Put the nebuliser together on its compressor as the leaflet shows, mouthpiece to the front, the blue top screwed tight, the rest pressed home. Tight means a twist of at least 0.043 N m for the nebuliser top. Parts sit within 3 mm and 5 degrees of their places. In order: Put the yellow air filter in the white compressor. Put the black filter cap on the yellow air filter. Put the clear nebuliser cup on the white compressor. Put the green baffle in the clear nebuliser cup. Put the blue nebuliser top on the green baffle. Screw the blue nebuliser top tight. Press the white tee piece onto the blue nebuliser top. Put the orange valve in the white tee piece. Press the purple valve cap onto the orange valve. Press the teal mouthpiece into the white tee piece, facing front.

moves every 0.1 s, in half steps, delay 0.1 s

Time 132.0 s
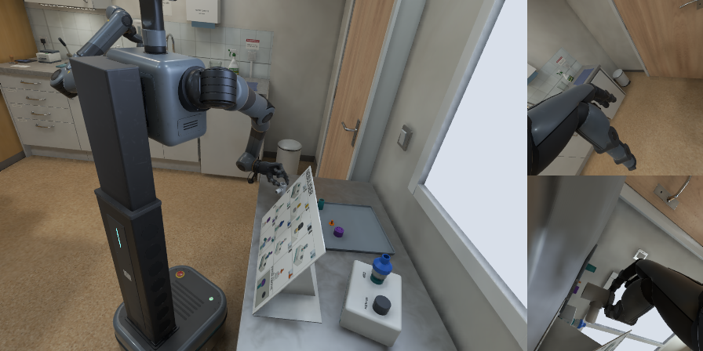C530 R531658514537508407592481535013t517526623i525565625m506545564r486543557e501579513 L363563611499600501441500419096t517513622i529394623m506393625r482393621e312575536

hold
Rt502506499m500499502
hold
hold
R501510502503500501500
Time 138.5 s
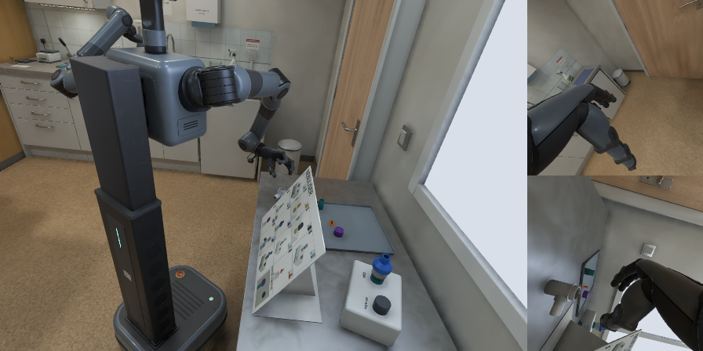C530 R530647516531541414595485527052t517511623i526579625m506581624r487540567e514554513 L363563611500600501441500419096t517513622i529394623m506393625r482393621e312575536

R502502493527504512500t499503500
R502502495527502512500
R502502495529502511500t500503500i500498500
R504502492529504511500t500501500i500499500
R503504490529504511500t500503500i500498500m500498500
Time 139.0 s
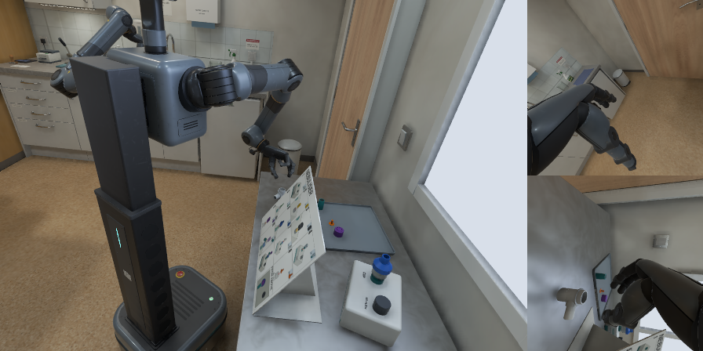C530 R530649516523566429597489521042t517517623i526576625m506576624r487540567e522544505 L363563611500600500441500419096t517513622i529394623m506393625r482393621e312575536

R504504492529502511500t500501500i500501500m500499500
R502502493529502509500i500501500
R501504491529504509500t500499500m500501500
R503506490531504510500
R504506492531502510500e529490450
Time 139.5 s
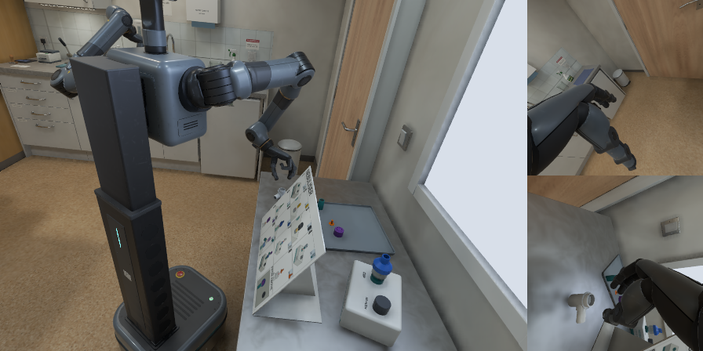C530 R530651514514585450599493515040t517519623i526576625m506575624r487540567e530537495 L363563611500600500441500419096t517513622i529394623m506393625r482393621e312575536

R502506493530502508500e530500445
R501508491530504508500
R501508491530504508500
R502508493530502507500
R502508493530502507500
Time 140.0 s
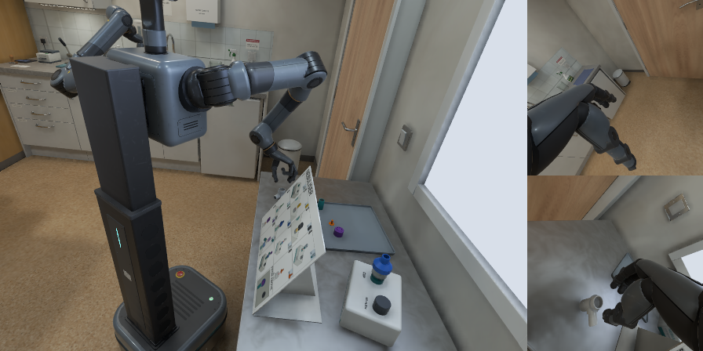C530 R531653513505597477599498511041t517518624i526576625m506576624r487540567e537535481 L364563611499600501441500419096t517513622i529394623m506393625r482393621e312575536

R500508494528502507500
R501510496521502505500
R501512497513502502500
R500510500
hold
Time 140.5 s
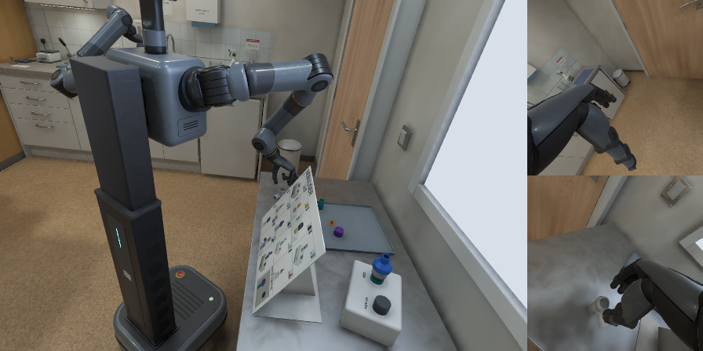C530 R531656513500600499600500509041t517518624i526576625m506576624r487540567e539536473 L363563611499600501441500419096t517513622i529394623m506393625r482393621e312575536

R500502500500500500500
hold
hold
hold
hold
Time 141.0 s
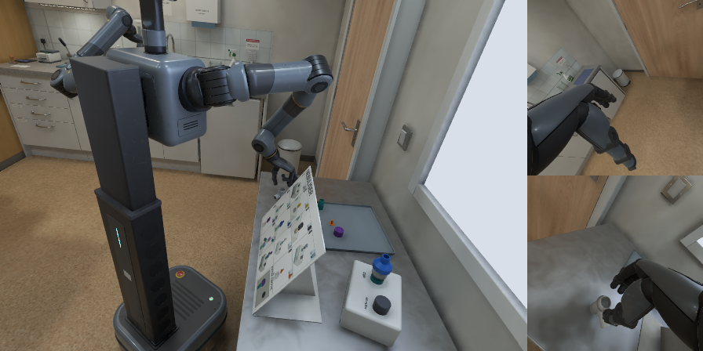C530 R531656513500600500600500508041t517518624i526576625m506576624r487540567e539536473 L363563611499600501441500419096t517513622i529394623m506393625r482393621e312575536

hold
R503516501
R505532502t500503500i500497500m500498500
R503536503t500505500i500495500m500495500
R503532501
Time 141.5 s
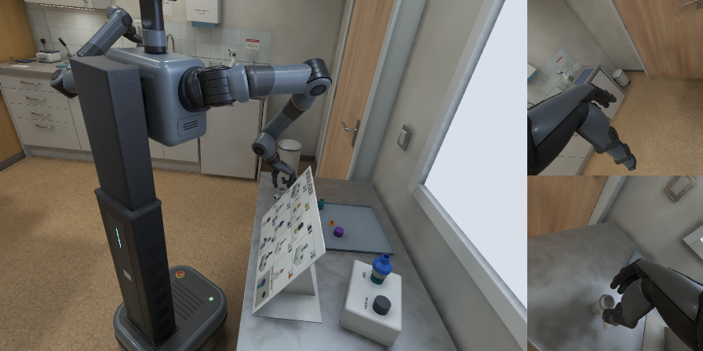C530 R532661513500600500600500508039t517519624i526574625m506575624r487540567e539539475 L363563611499600501441500419096t517513622i529394623m506393625r482393621e312575536

R500520500t500504500i500495500m500495500
Rt500504500i500495500m500495500
Rt500504500i500495500m500495500
Rt500504500i500495500m500495500
Rt500504500i500495500m500495500
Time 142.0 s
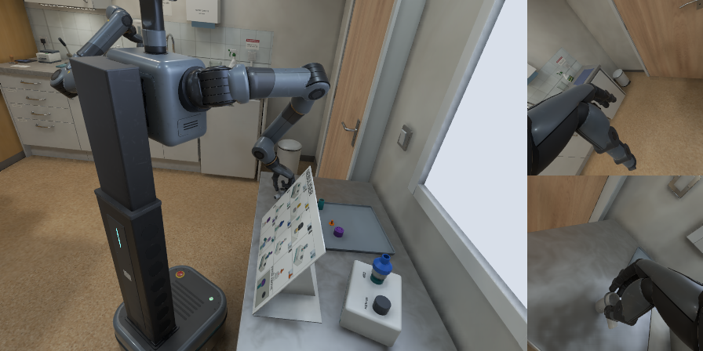C530 R532664513500600500600500508025t517525624i525566625m506567625r487540567e539543477 L363563611499600501441500419096t517513622i529394623m506393625r482393621e312575536

Rt500499500i500495500m500501500
R501498497t501508498i500497499m500497498
R503482497500504500500t502521494i499492497m500491496r500500497
R508466497500508500500t503526492i499490496m500489496
R528464490500516500500m500488496r500500497
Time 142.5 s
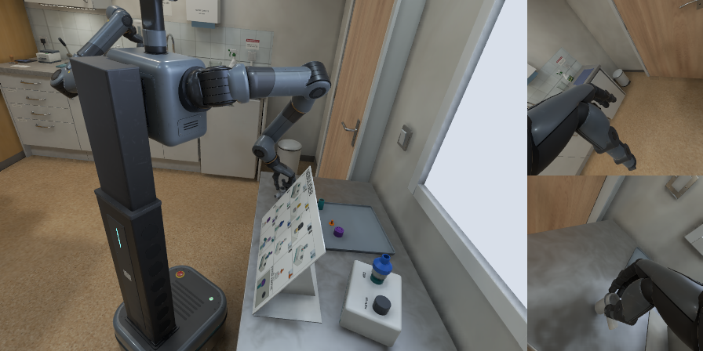C530 R532662513500600500600500506021t517527623i525563624m506566625r487540565e539541476 L363563611499600501441500419096t517513622i529394623m506393625r482393621e312575536

R550468480500526500500i499489497m500486495r500500497
R572470469500532500500t503522493m500486494r500500497e512486430
R581470459500534500500r500500497e510490420
R588470448500538500500
R585470445500538500500i499489496r500500497e500488428
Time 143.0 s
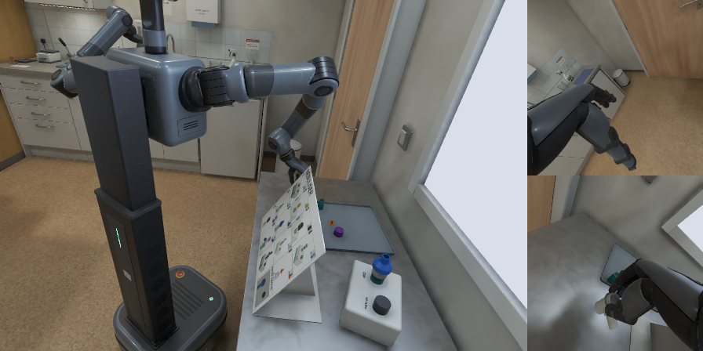C530 R549653505500600500598500479020t516528623i525563625m506567625r487540561e541536461 L363563611500600500441500419096t517513622i529394623m506393625r482393621e312575536

R582468442500536500500e497494425
R578468437499534498500
R576468431499536498500r500501499
R572468428500536500500
R567468426500534500500
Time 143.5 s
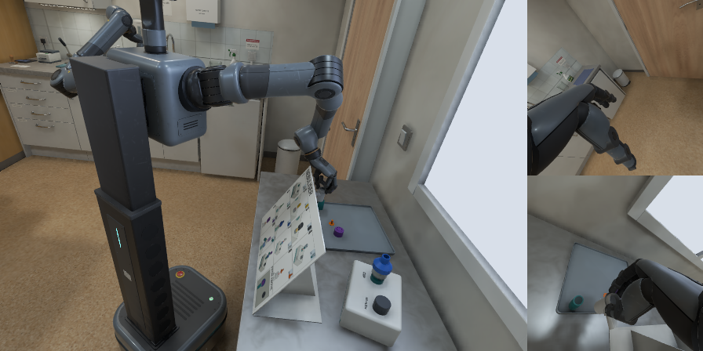C530 R571644487500600500585500447020t516528623i525563624m506567625r487541558e540533442 L363563611499600501441500419096t517513622i529394623m506393625r482393621e312575536

R562468421500534500500m500486494r500501499
R557468419500534500500
R551466415497534499500
R548466411497536499500
R543466411500536500500
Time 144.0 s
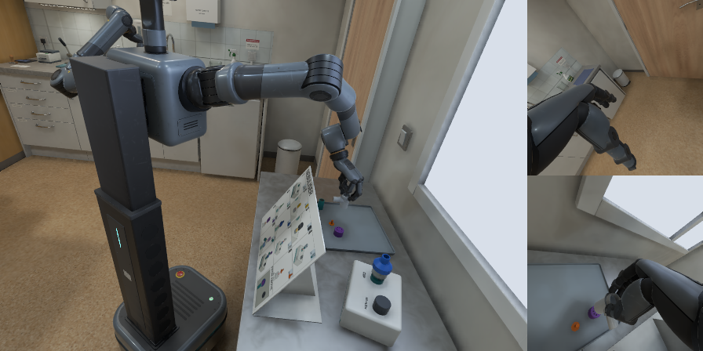C530 R587635465500600500562500422020t516528623i525563624m506567625r487542557e535531428 L363563611500600501441500419096t517513622i529394623m506393625r482393621e312575536

R536468407500534500500
R530468405500532500500
R526466404500524500500
R521466402500514500500
R514468400497506499500
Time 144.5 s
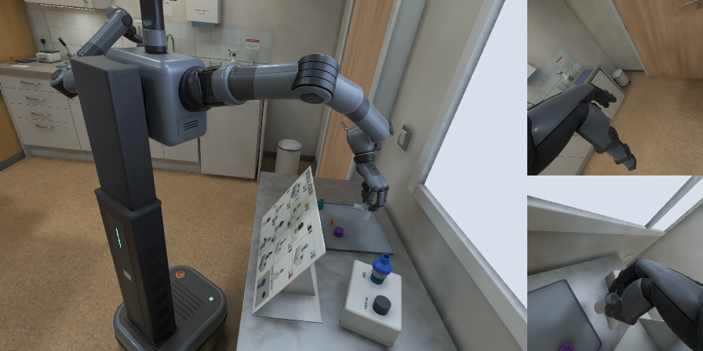C530 R596626439500600501538501408020t516528623i525563624m506567625r487542557e529529416 L363563611499600501441500419096t517513622i529394623m506393625r482393621e312575536

R510468399e456500446
R503470399500500500500e451504445
R497472399e448502448
R491472400e448502453
R487476401e450502458
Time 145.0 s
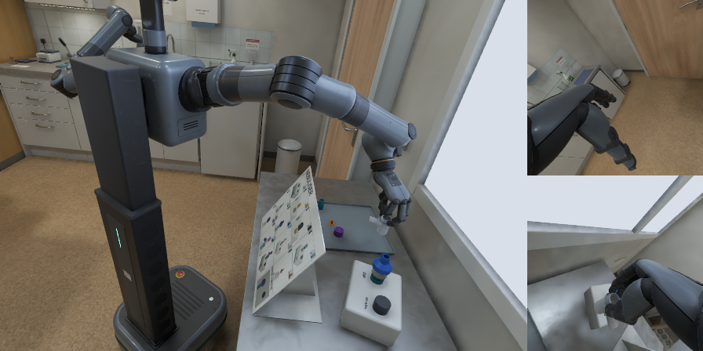C530 R597617410500600500537500407020t516528623i525563624m506567625r487542557e517529402 L363563611499600501441500419096t517513622i529394623m506393625r482393621e312575536

R483484408e454504465
R481492422
R487504451
R495514480
R501512496e509490507
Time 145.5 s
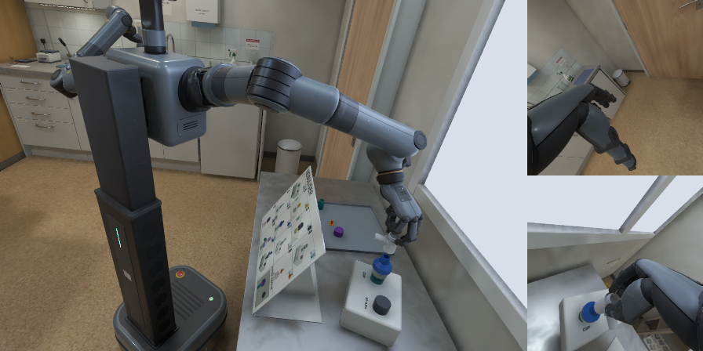C530 R593615390500600500537500407020t516528623i525563624m506567625r487542557e505530394 L363563611500600501441500419096t517513622i529394623m506393625r482393621e312575536

R500508500e510488509
hold
hold
hold
hold
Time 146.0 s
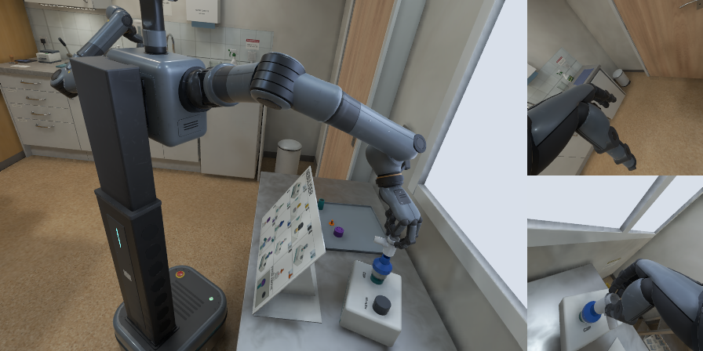C530 R593617391500600500537500407020t516528623i525563624m506567625r487542557e506528395 L363563611499600501441500419096t517513622i529394623m506393625r482393621e312575536

hold
R503506503493504505500
R504512505488506508500i499490497m500485493r500501500
R502520506491502505500
R501526502496500501500
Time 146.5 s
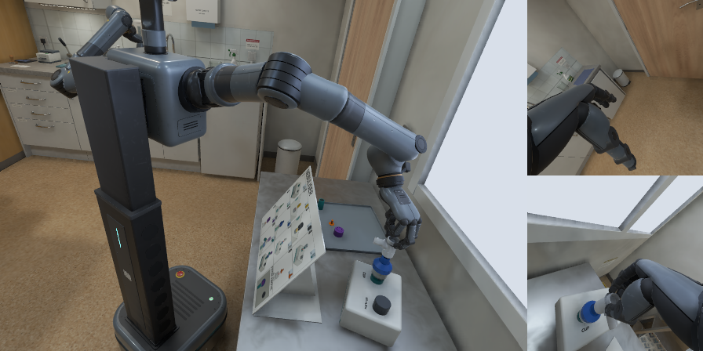C530 R594619391497600495535496406020t516528623i525563624m506566625r486542557e510528397 L363563611499600501441500419096t517513622i529394623m506393625r482393621e312575536

R500528500
R500524500
R500514500
R500504500
Rt503524492i499489496
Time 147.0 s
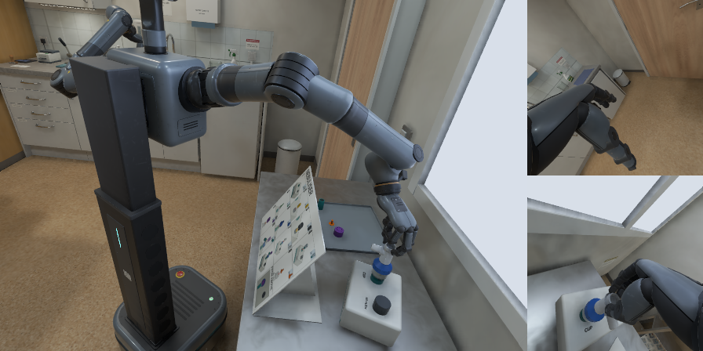C530 R594624391497600494535496406020t516528623i525563624m506566625r486543557e514528400 L363563611500600501441500419096t517513622i529394623m506393625r482393621e312575536

Rt504527491i499488496m500483492
Rt505531488i499485495m500480491
R500502500500498500500m500480490
R500504500
R500510500500498500500
R500518500
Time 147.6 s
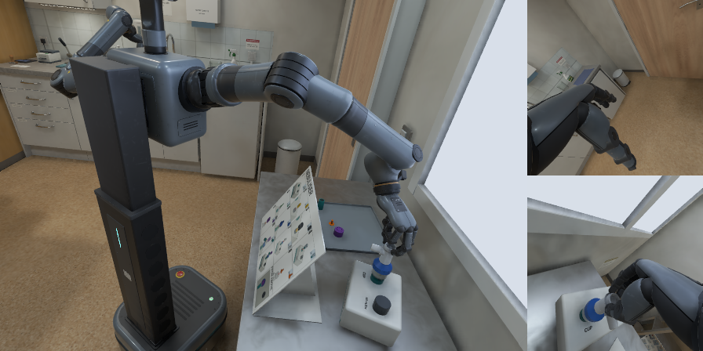C530 R594624391497600494535495407020t517528623i525563624m506566625r486543557e514528400 L363563611500600501441500419096t517513622i529394623m506393625r482393621e312575536

R500526500
R501532497
R501538497t504532487i499485494m500482493e519498517
R501544497e522498520
hold
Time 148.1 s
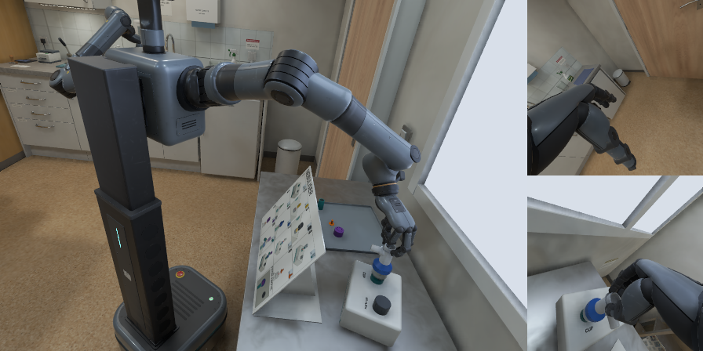C530 R594625391498600493536494407020t516529623i525563624m506567625r486543557e516528402 L362564612500600500441500419096t517513622i529394623m506393625r482393621e312575536

hold
R503530497
R503516497
R503504497
R501494497
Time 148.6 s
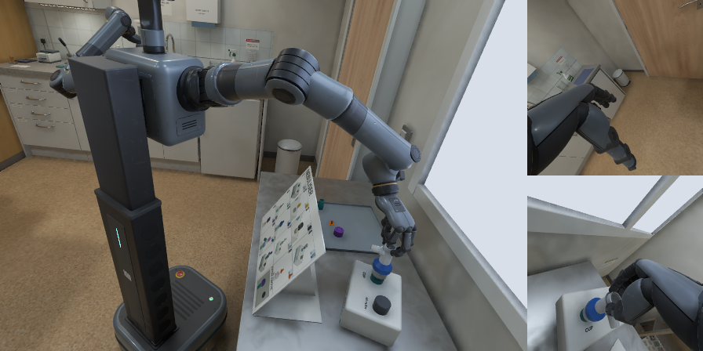C530 R594625391497600493536495407020t516529623i525564624m506568625r486543557e516527402 L362564612500600500441500419096t517513622i529394623m506393625r482393621e312575536

R501492497
hold
hold
R499496498t503524492i499488496m500486494
R500500500t501508498i500496499m500495498
Rt500499500i500501500m500501500
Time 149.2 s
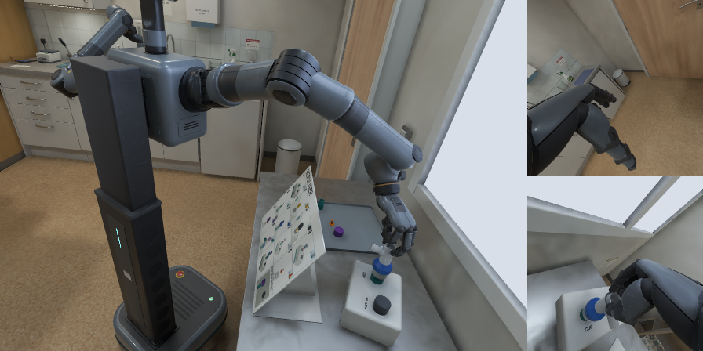C530 R594625391496600494536495407020t516529623i525564624m506567626r486543557e515527401 L364563611499600501441500419096t517513622i529394623m506393625r482393621e312575536

Rt500499500m500502500
Rt500499500i500502500m500502500
Rt500499500i500502500m500503500
Rt500495500i501506500m500505500r500499501
R500490500t501504500i500499500m500495498r500497510
R500470500t502518496i499491498m500487496r500498508
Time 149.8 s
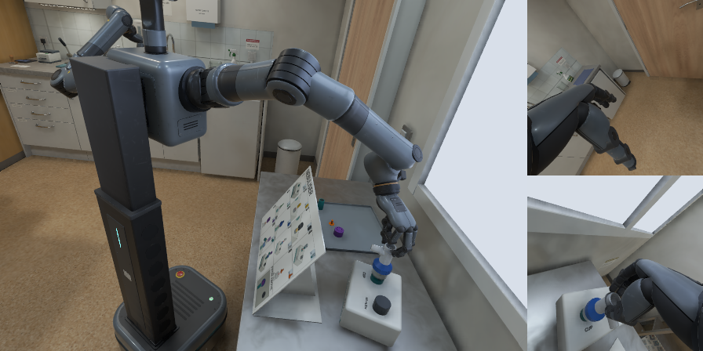C530 R594625391497600494536495407028t516525623i525568624m506571626r486543557e515527401 L363563611499600501441500419096t517513622i529394623m506393625r482393621e312575536

R498458511t504530490i499484496m500482493r500500503
R495460534502502499500t500498501i500501501m500500501r500500503
R491472560502504499500t499488504i500505502m500505503
R490490586502506499500
R489506601
